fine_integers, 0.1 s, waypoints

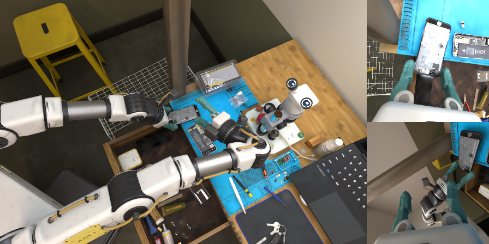R 581 -343 155, 27 93 -26, -30 -17 -94, 72. L 559 -251 25, 38 -31 -87, -64 -77 0, 52. Camera 311 -432 799, 31 16 -94, 50 -87 1
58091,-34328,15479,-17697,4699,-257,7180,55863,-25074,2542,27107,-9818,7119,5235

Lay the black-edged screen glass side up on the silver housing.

58164,-34353,15533,-17700,4697,-262,7200,56247,-23718,5889,26441,-11344,8650,4268
